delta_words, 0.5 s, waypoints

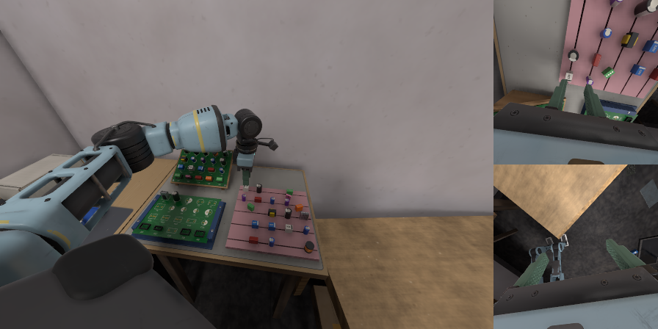R 424 252 -95, 0 100 0, 85 0 -53, 110. L 0 393 454, -1 100 0, -14 -1 -99, 33. Base. Head 32 36. Camera 470, 0 59 81, 100 0 0

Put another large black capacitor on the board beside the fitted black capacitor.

R down 1 away 1 tipaway 0 L right 45 down 26 away 7 cw 1 tipright 1 B499500500 E499500
